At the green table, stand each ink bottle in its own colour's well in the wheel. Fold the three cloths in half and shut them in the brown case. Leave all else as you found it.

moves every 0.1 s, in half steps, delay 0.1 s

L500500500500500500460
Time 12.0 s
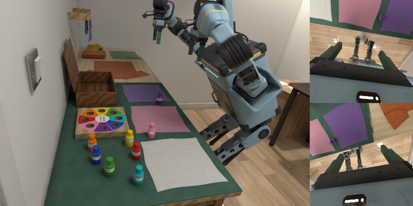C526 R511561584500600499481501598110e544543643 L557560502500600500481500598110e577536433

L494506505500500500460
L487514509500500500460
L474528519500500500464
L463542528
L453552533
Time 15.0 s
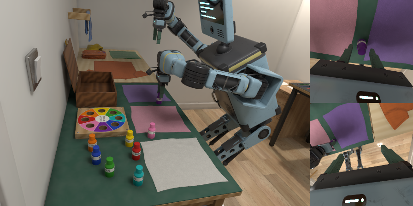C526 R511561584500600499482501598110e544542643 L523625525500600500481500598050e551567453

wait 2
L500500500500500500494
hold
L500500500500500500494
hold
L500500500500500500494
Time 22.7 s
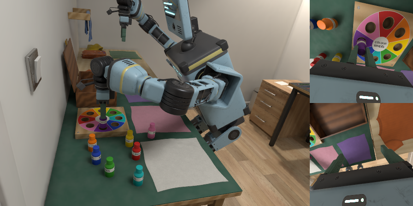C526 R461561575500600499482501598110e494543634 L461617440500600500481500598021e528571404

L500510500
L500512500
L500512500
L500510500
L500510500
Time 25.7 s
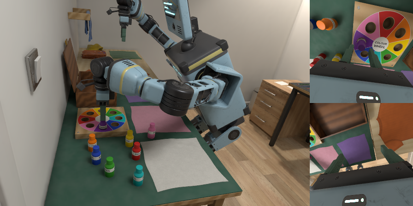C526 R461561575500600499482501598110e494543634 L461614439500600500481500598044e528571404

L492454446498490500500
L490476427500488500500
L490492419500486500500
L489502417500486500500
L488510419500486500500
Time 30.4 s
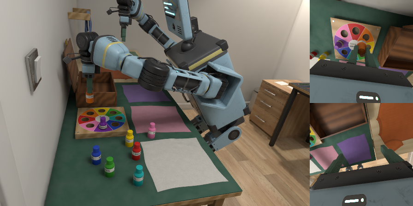C526 R461561575500600499482501598110e494543634 L440602465500600500480500598021e507564431

L496568519500502500500
L498562504
L500544498
L502528500
hold
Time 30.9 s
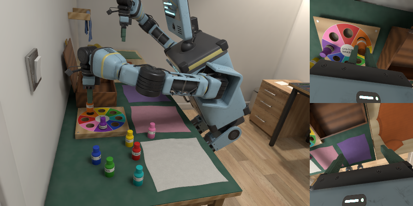C526 R461561575500600499481501598110e494543634 L440617468500600500481500598021e506570430

L500502500
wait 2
L500500500
L500504500
L500508500
L500510500
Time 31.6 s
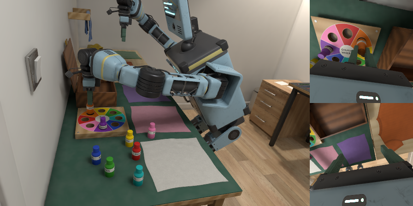C526 R461561575500600499482501598110e494543634 L439618468500600500481500598021e506571430

L500512500
L500512500
L500512500
L500510500
L500510500
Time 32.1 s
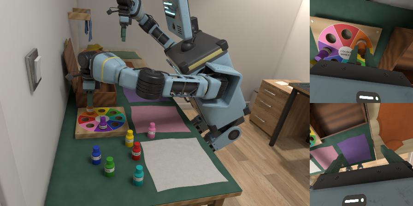C526 R461561575500600499482501598110e494543634 L439621468500600500481500598021e506573430

L500510498
L500508498
L500506500
L500506500
L500506500
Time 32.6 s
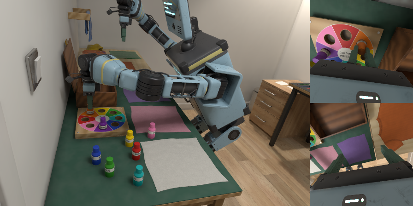C526 R461561575500600499482501598110e494543634 L439623468500600500481500598021e506574429

L500506500
L500500500
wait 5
L500500500500500500523
hold
hold
hold
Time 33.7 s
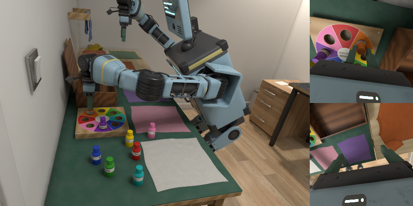C526 R461561575500600499482501598110e494543634 L439623468500600500481500598043e506574429

hold
hold
L500488500
L500472500
L500450500
L506436495
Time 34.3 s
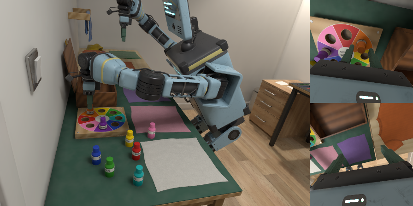C526 R461561575500600499482501598110e494543634 L439619468500600500481500598044e506571430

L522440478500498500500
L538456458500494500500
L549478445500492500500
L556492438502494498500
L560500436502494498500
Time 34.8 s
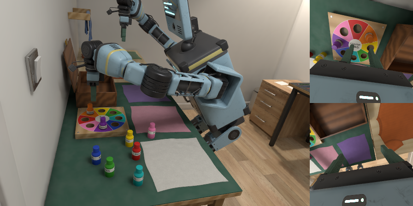C526 R461561575500600499481501598110e494543634 L448608458499600500477500597044e515567417

L560500436500492500500
L558500438500492500500
L558500438500492498500e563500445
L558502436500492498500
L558500436500492500500
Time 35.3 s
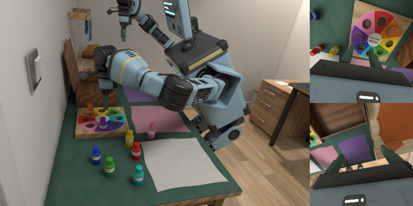C526 R461561575500600499482501598110e494543634 L465608441500600500470500595044e532568401

L558500438500494500500
L558500436500494498500
L558500436500492498500
L558500436500492498500
L558500438500492500500
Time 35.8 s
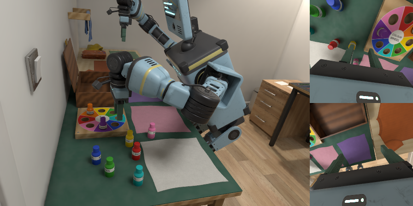C526 R461561575500600499482501598110e494543634 L481608423500600500464500593044e551572391

L556500438500492500500
L558502436500494498500
L554508438500494498500
L543532453500494500500
L529558469500496500500
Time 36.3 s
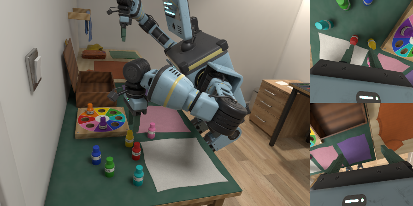C526 R461561575500600499481501598110e494543634 L497609407500600500457500591044e570577386

L513566487
L504560496
L500544500
L500528500
L500512502
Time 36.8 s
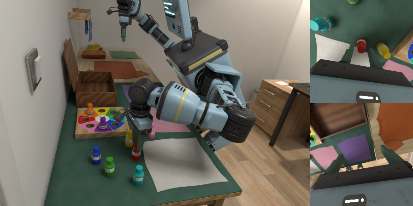C526 R461561575500600499482501598110e494543634 L500624404500600500456500590044e574580386

hold
L500500500
hold
L500500500500500500494
hold
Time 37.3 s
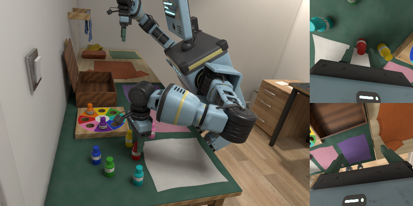C526 R461561575500600499482501598110e494543634 L500625404500600500456500590038e574580386

L500500500500500500494
hold
L500500500500500500494
hold
L500500500500500500494
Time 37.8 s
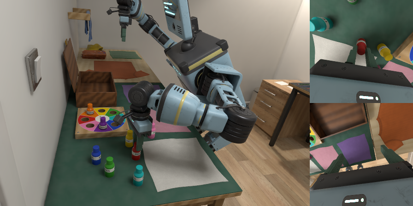C526 R461561575500600499481501598110e494543634 L500625404500600500456500590026e574580386

hold
L498500500500500500494
hold
L500500500
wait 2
L500488500
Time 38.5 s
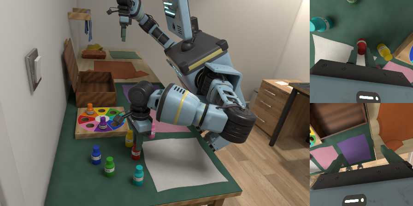C526 R461561575500600499482501598110e494543634 L500625404500600500456500590021e574580386

L500472500
Re500500500 L500448500e494482501
L500432500
L498420500
L492418503
